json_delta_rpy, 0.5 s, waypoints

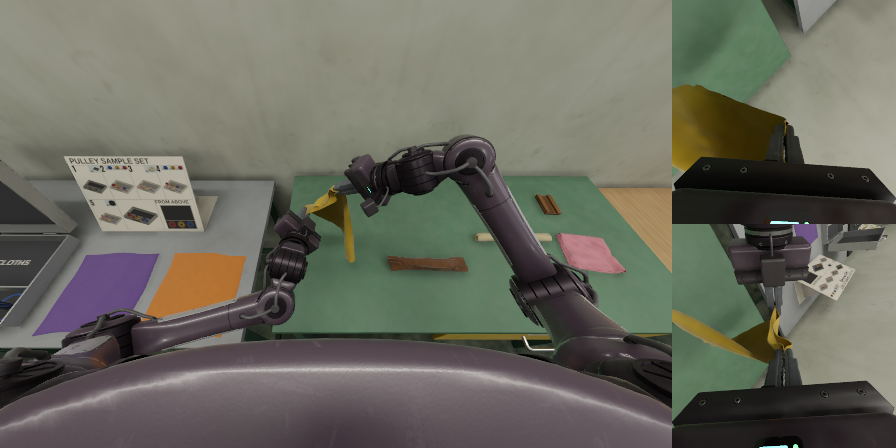R 510 -11 1227, 40 66 -64, 24 59 77, 2. L 508 88 1131, 93 -6 -35, 30 67 68, 3. Base. Head 0 56. Camera 127 0 1642, 56 0 -83, 0 -100 0

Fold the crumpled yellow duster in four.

{"right": {"position": {"x": -3.2, "y": -25.6, "z": 14.3}, "rotation": {"roll": 0.1, "pitch": 1.0, "yaw": 4.5}, "grip": 0.00}, "left": {"position": {"x": -1.4, "y": -8.0, "z": 40.7}, "rotation": {"roll": 14.2, "pitch": 2.0, "yaw": -9.8}, "grip": 0.01}, "base": {"forward": -0.1, "left": 0.0, "turn_left": 0.0}}
